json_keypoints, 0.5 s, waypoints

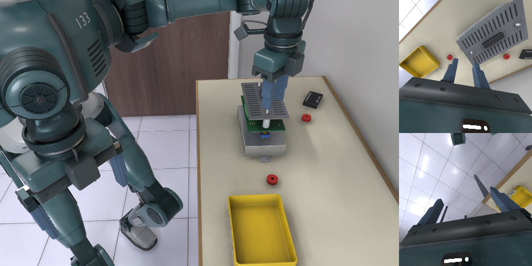R 391 -144 946, 0 0 -100, 0 100 0, 110. L 450 277 933, 1 -1 -100, 6 100 -1, 35. Base. Camera 710 -232 1325, -52 54 -66, 74 67 -3
{"right": {"points": [390.7, -144.9, 1065.9, 390.7, -209.4, 945.6, 390.7, -79.4, 946.2]}, "left": {"points": [448.9, 277.3, 1052.8, 451.2, 303.8, 932.6, 448.0, 249.2, 932.9]}, "base": [0.0, 0.0, 0.000]}

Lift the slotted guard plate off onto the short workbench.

{"right": {"points": [390.5, -144.7, 1065.9, 390.6, -209.2, 945.7, 390.6, -79.2, 946.2]}, "left": {"points": [394.5, 332.6, 1031.4, 414.9, 350.9, 911.4, 375.7, 312.7, 911.4]}, "base": [0.3, -0.2, 0.000]}
